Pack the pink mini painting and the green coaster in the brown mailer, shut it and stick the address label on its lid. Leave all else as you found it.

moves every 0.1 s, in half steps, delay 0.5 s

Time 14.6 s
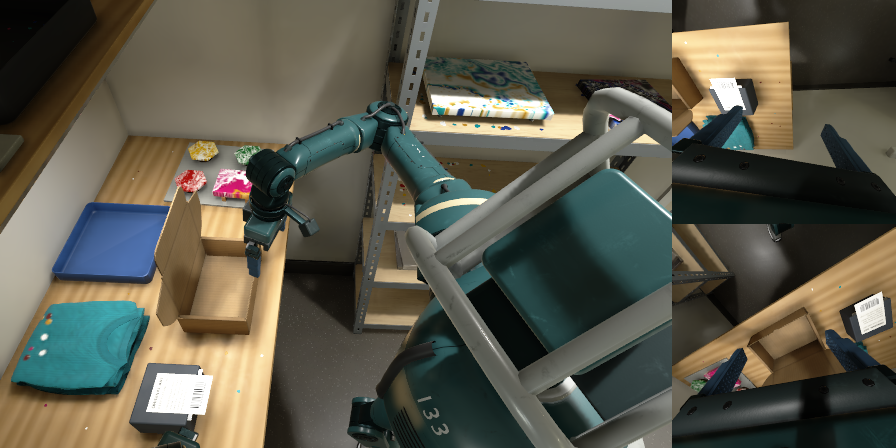C550 R472674375492600503470500405110e527633427 L446675272475597508470500404110e479648200

B501470518
B501468520
B501466521
B501464522
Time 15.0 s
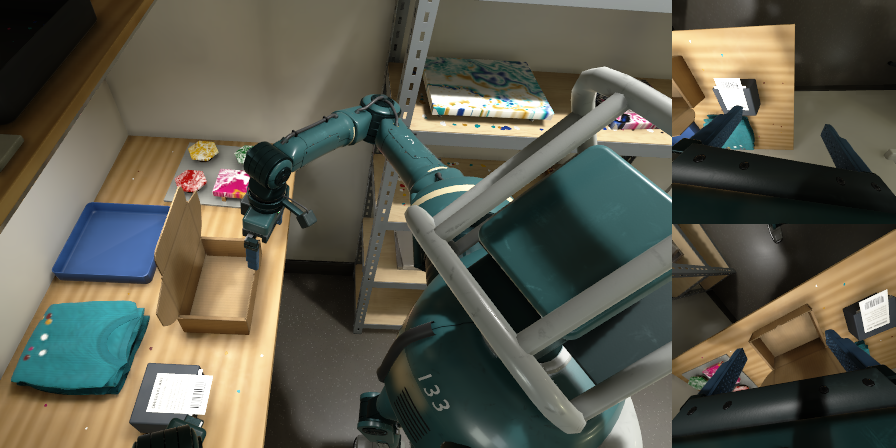C550 R470674379491600503473500404110e524633432 L447675276475597507474500404110e483648204

B500463523
B500463523
B501463522
B501465521
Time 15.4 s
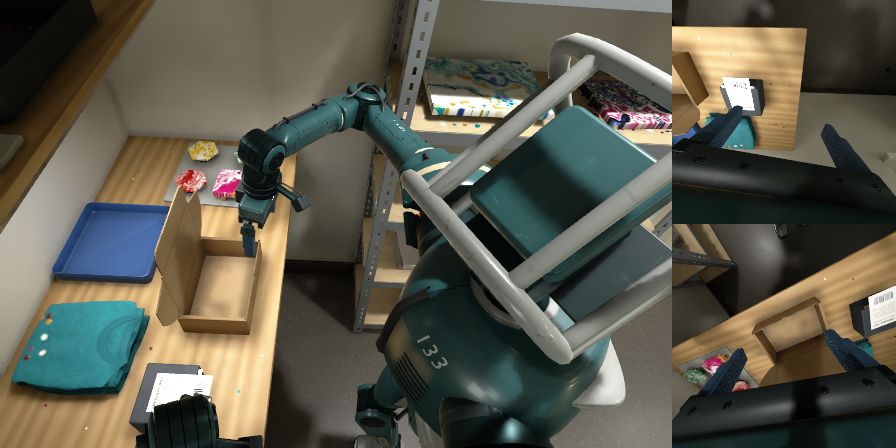C550 R465674389491600502480500402110e515633446 L450675284475597505480500402110e490648216

B501466521
B501467520
B500470519
B500473517
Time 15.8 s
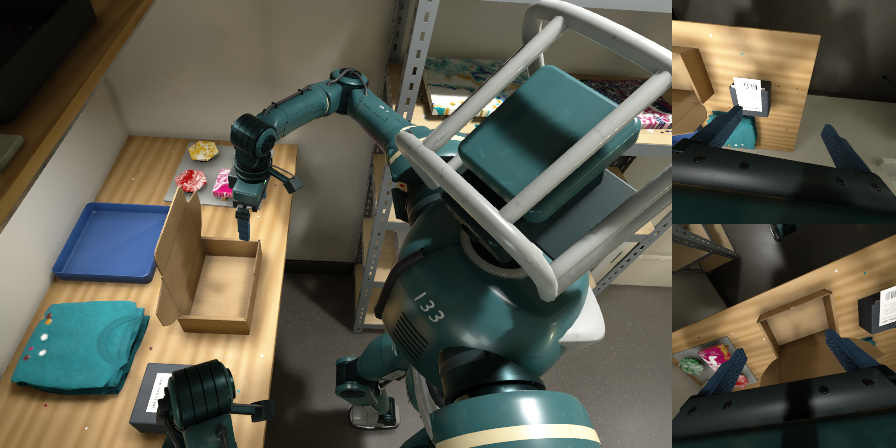C550 R461674397491600501486500401110e508633456 L452675292474597504486500401110e496648225

B500476515
B501479512
B500483510
B500488508
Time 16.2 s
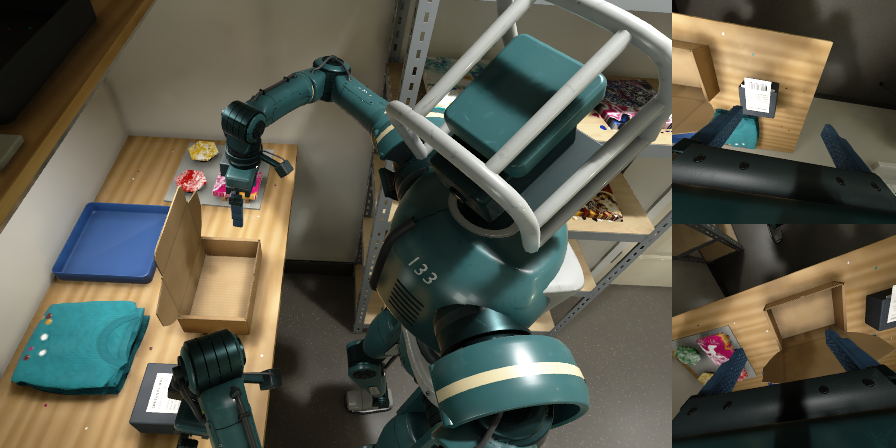C550 R455674406491600501492500400110e498633468 L453675300474597502492500400110e501648236

B500492505
hold
hold
hold
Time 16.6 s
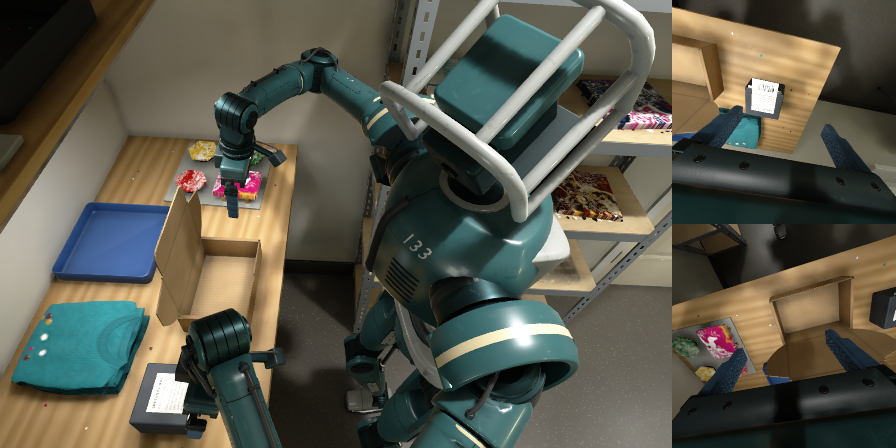C550 R451674411491600500497500400110e491633475 L454675305474597501497500400110e505648244

hold
hold
R495516521
R489532545501500498500
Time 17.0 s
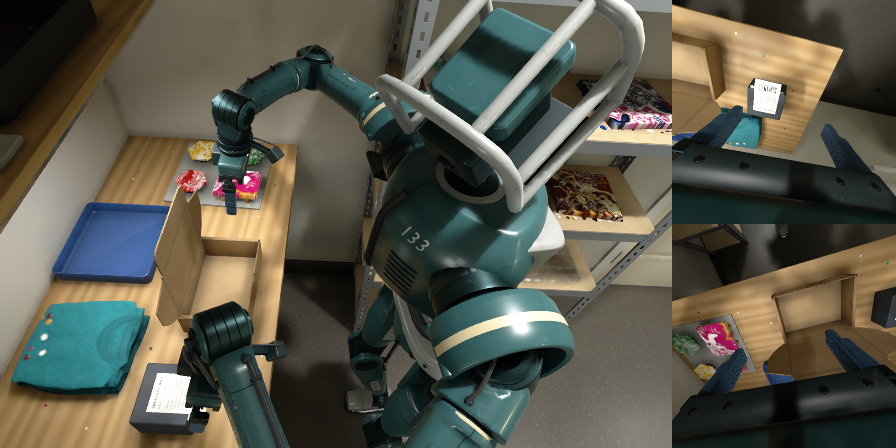C550 R450674413491600500498500400110e489633478 L454675307474597500498500400110e506648247

R484548564
R480556576499500497500
R480560582499502497500
R478562586501502498500
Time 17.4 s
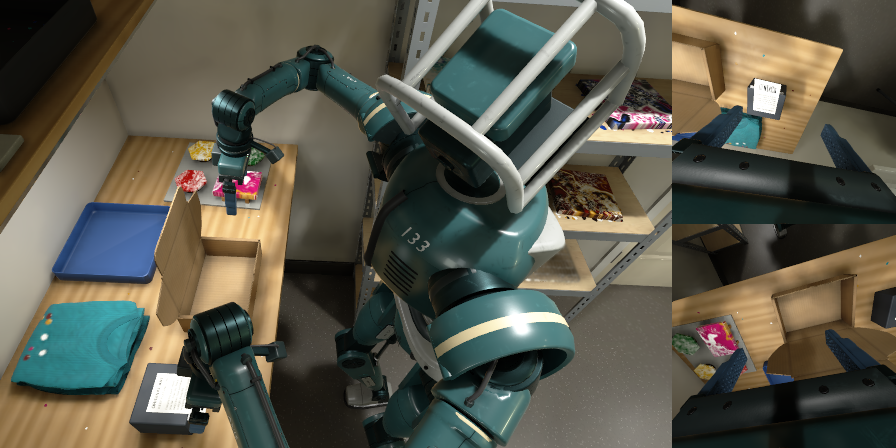C550 R450674413491600500498500400110e489633478 L454675307474597501498500400110e506648247

R478564586501500496500
R479564584
R479562584501502498500
R478562588499502497500
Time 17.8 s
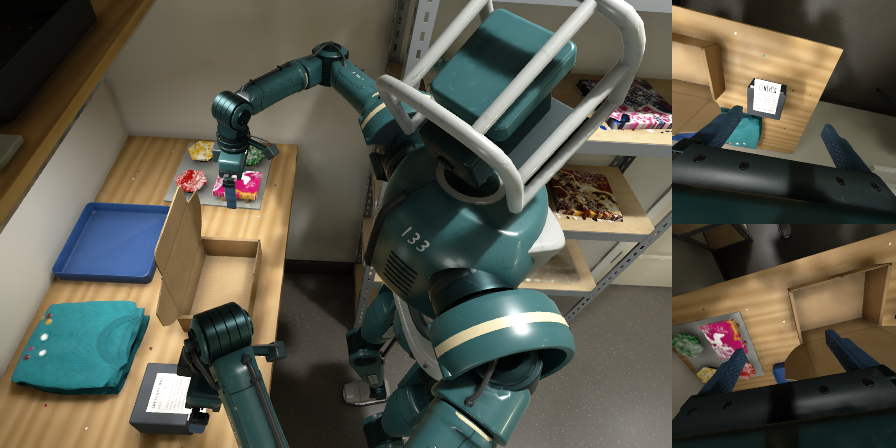C550 R446685428493600500498500400110e498634484 L454675307474597501498500400110e506648247

R478564588499500497500
R479562584501500498500
R480558580501500498500
R482556574501502496500
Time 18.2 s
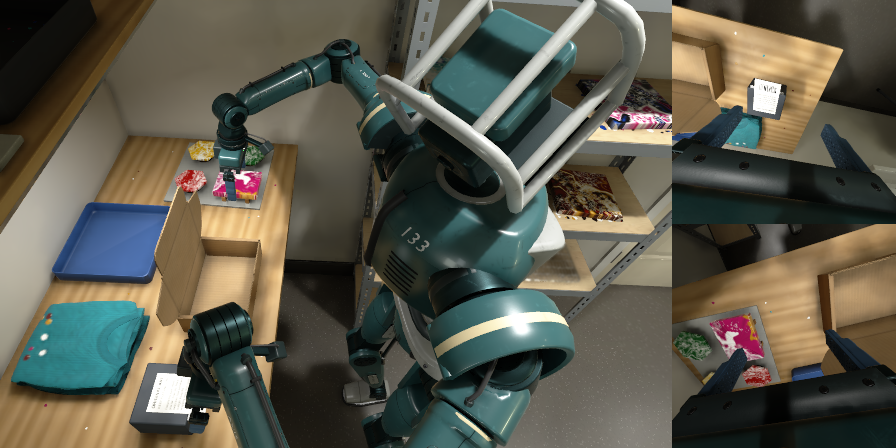C550 R442699447496600500497500400110e506633487 L454675307474597501498500400110e506648247

R485546560
R489532543
R495516521
R498504506
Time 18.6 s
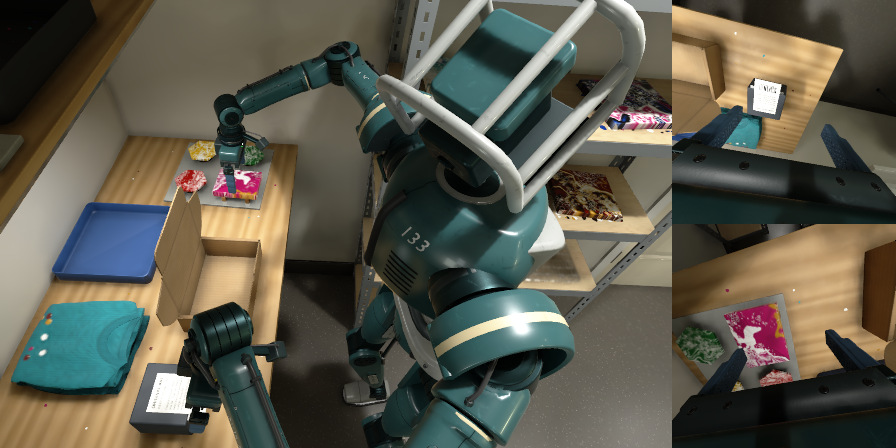C550 R437715468499600499497499400110e506636487 L454675307474597501498500400110e506648247

hold
hold
hold
R497520497
